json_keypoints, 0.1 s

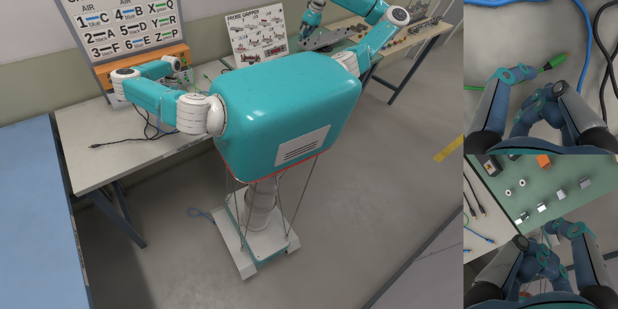R 401 -405 1117, 19 7 -98, -92 -33 -20, 0, tips 0 18 95, 15 0 123, 0 -16 67, -15 0 123. L 456 277 876, -31 28 -91, -67 61 42, 0, tips 0 -18 95, 15 0 123, 0 16 67, -15 0 123. Base. Camera -424 404 1597, 55 -29 -78, -45 -89 1
{"right": {"points": [377.9, -413.0, 1235.0, 409.8, -401.4, 1119.5, 391.4, -407.9, 1115.5], "thumb": [0.0, 18.1, 95.5], "index": [15.4, 0.0, 123.0], "middle": [0.0, -16.3, 66.7], "ring": [-15.4, 0.0, 123.0]}, "left": {"points": [494.2, 243.8, 985.4, 449.8, 283.4, 880.7, 463.2, 271.2, 872.3], "thumb": [0.0, -18.1, 95.3], "index": [15.0, 0.0, 123.1], "middle": [0.0, 16.0, 66.8], "ring": [-14.9, 0.0, 123.1]}, "base": [0.0, 0.0, 0.000]}

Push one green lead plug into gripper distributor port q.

{"right": {"points": [377.7, -412.7, 1235.2, 409.7, -401.1, 1119.7, 391.2, -407.7, 1115.7], "thumb": [0.0, 23.4, 84.5], "index": [15.3, 0.0, 123.0], "middle": [0.0, -16.0, 75.4], "ring": [-15.3, 0.0, 123.0]}, "left": {"points": [489.7, 253.4, 979.7, 445.5, 290.5, 874.1, 459.4, 278.7, 866.0], "thumb": [0.0, -23.8, 84.8], "index": [14.7, 0.0, 123.6], "middle": [0.0, 16.6, 75.9], "ring": [-14.7, 0.0, 123.9]}}
